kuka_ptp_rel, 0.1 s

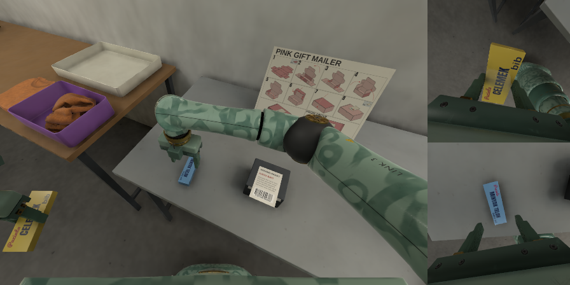R joints 76 -6 -85 73 103 -110 130, 441 93 880, 0 -1 -100, -29 -96 1, 69. L joints 61 106 -82 129 100 -74 47, 261 464 902, 0 0 -100, 0 -100 0, 56. Torso joints 328. Base. Head 0 52. Camera 145 1 1357, 62 0 -79, 0 -100 0

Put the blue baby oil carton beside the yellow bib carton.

R: PTP_REL {A1 -2.40, A2 -1.04, A3 0.26, A4 -5.16, A5 -3.23, A6 2.58, A7 -5.13}
R: GRIP(61.3)
L: PTP_REL {A1 0.00, A2 -0.10, A3 0.02, A4 -0.13, A5 0.06, A6 -0.04, A7 -0.04}
L: GRIP(46.5)
